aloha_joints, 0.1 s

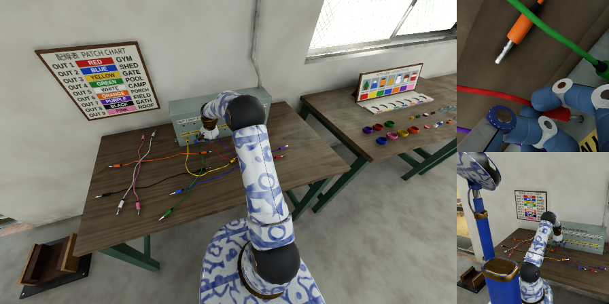R joints 3 44 10 83 -11 37 7, 668 36 50, 28 2 -96, 96 7 28, 14, tips 0 28 102, 10 2 130, -6 1 130. Torso joints 483. Base. Camera 15 128 705, 63 -19 -75, -29 -96 0
[0.053, 0.776, 0.169, 1.456, -0.190, 0.642, 0.114, 0.10, 0.000, 0.028, 0.102, 0.010, 0.002, 0.130, -0.006, 0.001, 0.130, 0.483, 0.000, 0.000, 0.000]

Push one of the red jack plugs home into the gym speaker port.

[0.051, 0.779, 0.169, 1.446, -0.190, 0.647, 0.115, 0.08, 0.000, 0.028, 0.102, -0.003, -0.002, 0.122, 0.010, 0.002, 0.118, 0.483, 0.000, 0.000, 0.000]
